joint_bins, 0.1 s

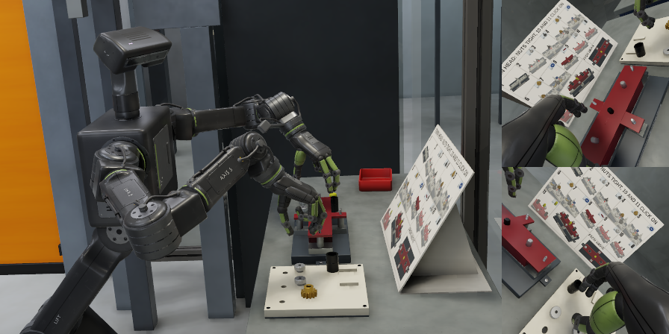R joints 75 65 -61 126 66 -80 47, 449 -229 127, 0 1 -100, 98 20 1, 34, tips 15 23 124, 24 72 125, 7 71 126, -10 41 66, -22 39 60. L joints 85 39 -73 115 66 -78 45, 474 69 130, 0 1 -100, -87 50 1, 91, tips 15 6 124, 24 -100 126, 7 -100 125, -10 -40 66, -21 -39 59. Torso joints 393. Base. Camera 525 -1689 703, -12 95 -28, 99 10 -7

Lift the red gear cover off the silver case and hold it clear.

128 127 128 126 126 128 128 88 128 128 128 128 128 128 128 128 128 128 128 128 128 128 128 127 117 127 121 124 128 129 243 128 128 128 128 128 128 128 128 128 128 128 128 128 128 128 129 128 128 128
